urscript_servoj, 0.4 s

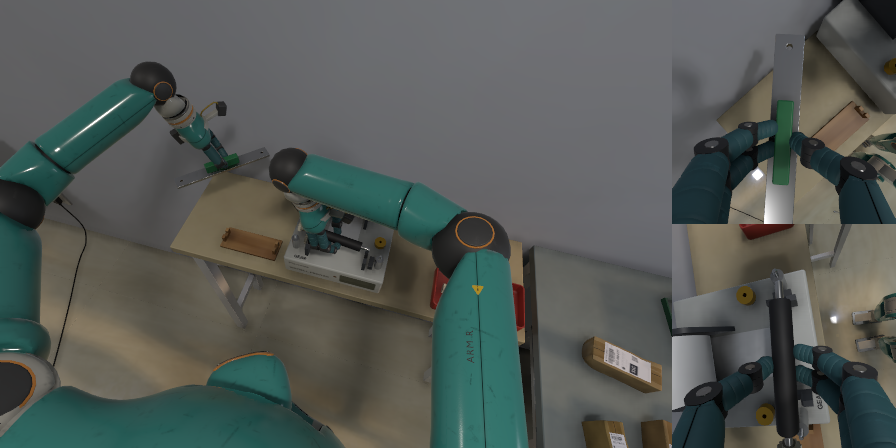R joints 107 22 -85 78 86 -96 -96, 492 -1 933, 12 -31 -94, -98 10 -16, 15, tips 0 -17 144, 12 16 146, -12 15 146. L joints 73 64 -42 79 85 -86 74, 594 307 970, 21 -20 -96, -69 -72 0, 9, tips 0 13 145, 12 -14 146, -12 -14 146. Torso joints 465. Base. Camera 107 -89 1586, 54 12 -84, 27 -96 4
servoj([1.8671, 0.3918, -1.4900, 1.3608, 1.5092, -1.6716, -1.6747]) # right
rq_move(224) # right
set_thumb([0.000, -0.017, 0.144]) # right
set_index([0.012, 0.016, 0.146]) # right
set_middle([-0.012, 0.015, 0.146]) # right
servoj([1.2664, 1.1112, -0.7326, 1.3798, 1.4767, -1.5027, 1.2950]) # left
rq_move(236) # left
set_thumb([0.000, 0.013, 0.145]) # left
set_index([0.012, -0.014, 0.146]) # left
set_middle([-0.012, -0.014, 0.146]) # left
set_torso([0.465])
set_base([0.000, 0.000, 0.0000])

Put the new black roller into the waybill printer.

servoj([1.8465, 0.4268, -1.5053, 1.4426, 1.4595, -1.6318, -1.7350]) # right
rq_move(255) # right
set_thumb([0.000, 0.008, 0.132]) # right
set_index([0.012, -0.005, 0.137]) # right
set_middle([-0.012, -0.004, 0.138]) # right
servoj([1.2673, 1.1115, -0.7330, 1.3812, 1.4767, -1.5046, 1.2967]) # left
rq_move(255) # left
set_thumb([0.000, -0.017, 0.127]) # left
set_index([0.012, 0.016, 0.131]) # left
set_middle([-0.012, 0.015, 0.130]) # left
